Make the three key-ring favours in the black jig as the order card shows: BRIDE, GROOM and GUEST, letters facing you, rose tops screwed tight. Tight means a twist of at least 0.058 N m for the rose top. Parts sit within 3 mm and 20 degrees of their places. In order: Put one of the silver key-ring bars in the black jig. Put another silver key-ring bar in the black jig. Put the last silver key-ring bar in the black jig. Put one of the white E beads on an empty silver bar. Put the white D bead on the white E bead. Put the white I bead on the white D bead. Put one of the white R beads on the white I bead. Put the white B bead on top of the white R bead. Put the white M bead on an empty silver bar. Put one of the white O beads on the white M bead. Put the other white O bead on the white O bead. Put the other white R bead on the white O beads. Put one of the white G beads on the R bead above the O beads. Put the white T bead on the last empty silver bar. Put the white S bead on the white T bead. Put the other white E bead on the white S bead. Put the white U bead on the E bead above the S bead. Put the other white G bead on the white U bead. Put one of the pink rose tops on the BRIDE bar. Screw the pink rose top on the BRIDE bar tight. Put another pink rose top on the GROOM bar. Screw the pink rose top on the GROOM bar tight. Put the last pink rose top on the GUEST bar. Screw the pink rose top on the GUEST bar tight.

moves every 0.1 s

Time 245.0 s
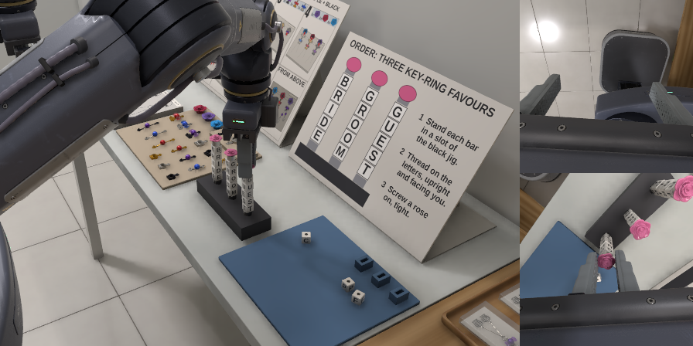C534 R494628437500600500527500596021e479543365 L414601449500600500542500409110e343508447

R500502500500558500500
R500502500500558500500
R499502499500558500500
R499502499501558500500e492493505
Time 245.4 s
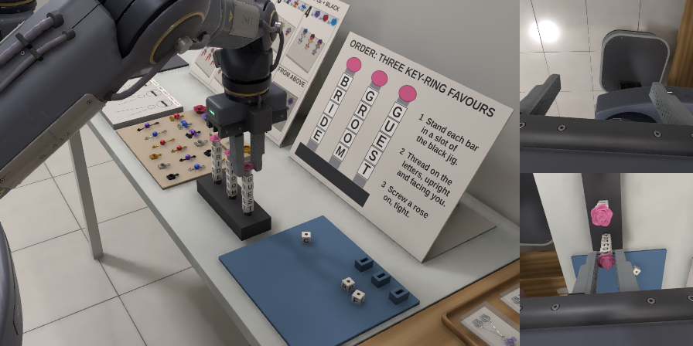C534 R494628437500600499585500552021e474539368 L414601449500600500542500409110e343508447

R500502499500559500500
R500502499500558500500
R500502499500557499500
R500502499500557499500
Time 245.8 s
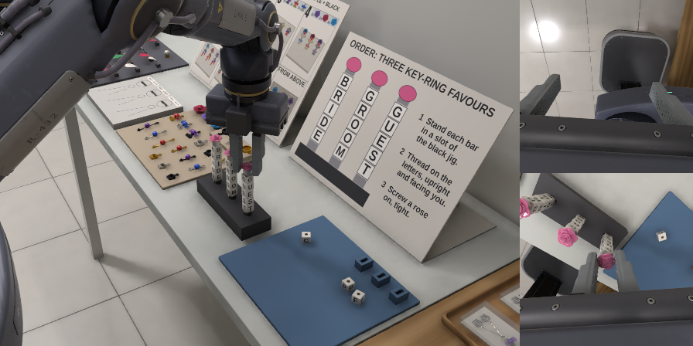C534 R494628437500600500591500459021e470536371 L414601449500600500542500409110e343508447

R500502499500557500500
R500502499500558500500
R500502499500559499500
R499502499500558499500
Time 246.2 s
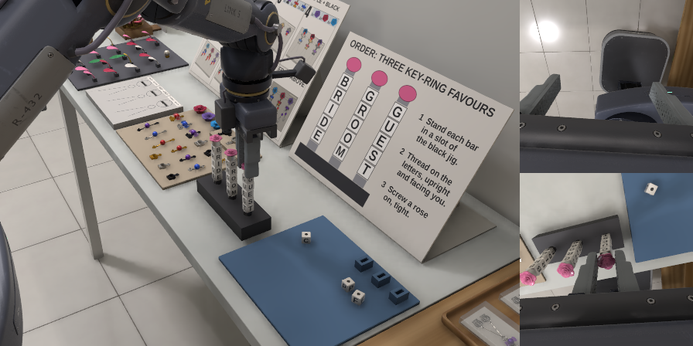C534 R495628437500600500528500404021e464533375 L414601449500600500542500409110e343508447

R499502498500558500500e489497508
R499502498500557500500
R499502499500557500500
R499502499500559500500
